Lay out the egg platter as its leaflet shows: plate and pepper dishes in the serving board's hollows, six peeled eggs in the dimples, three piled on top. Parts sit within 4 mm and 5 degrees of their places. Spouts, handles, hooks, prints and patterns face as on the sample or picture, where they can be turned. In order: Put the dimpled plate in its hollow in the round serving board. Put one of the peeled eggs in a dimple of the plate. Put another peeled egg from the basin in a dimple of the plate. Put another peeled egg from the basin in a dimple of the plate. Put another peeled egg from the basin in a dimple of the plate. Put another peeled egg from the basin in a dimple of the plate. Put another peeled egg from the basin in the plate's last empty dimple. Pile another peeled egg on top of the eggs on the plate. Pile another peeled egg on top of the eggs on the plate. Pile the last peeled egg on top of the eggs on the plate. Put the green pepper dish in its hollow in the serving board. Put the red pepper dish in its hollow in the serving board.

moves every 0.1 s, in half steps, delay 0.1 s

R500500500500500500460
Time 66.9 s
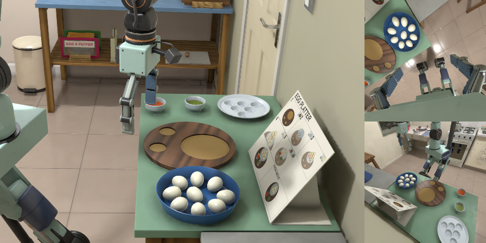C528 R484634498500600499474500403138e403539522

R502500506500500500460
R505500516500500500460
R512500537500496498460
R519500557502492496460
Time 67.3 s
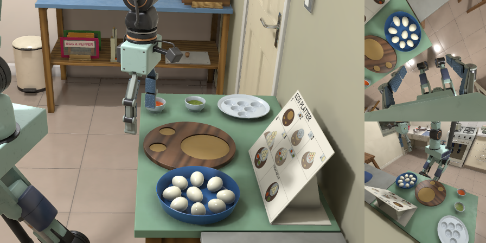C528 R485634501500600499475500403113e403539522

R528500579504484494460
R536500598507470488460
R539500608507458482460
R539498612507450478460
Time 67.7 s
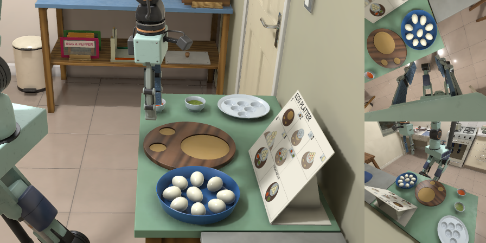C528 R493634523509600504497504400048e404539525

R539500612505446474462
R539500612505446472500
R539500610503446472500
R539500610501446470500
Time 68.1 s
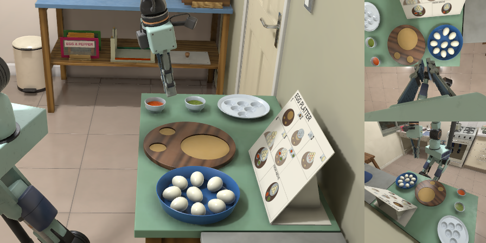C528 R501634544523597512533504406010e403539526

R539500610497448468500
R539500612496448466500
R541504612494448466500
R541506610492450466500
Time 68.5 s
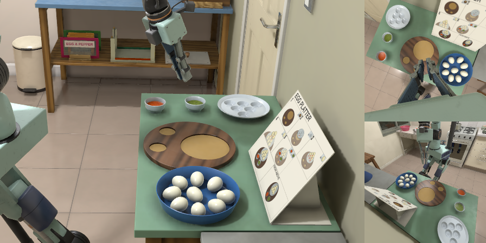C528 R510634569538590521567489426010e405539529

R541510612490452463500
R541516612488452461500
R539524606486454459500
R539532606484456459500
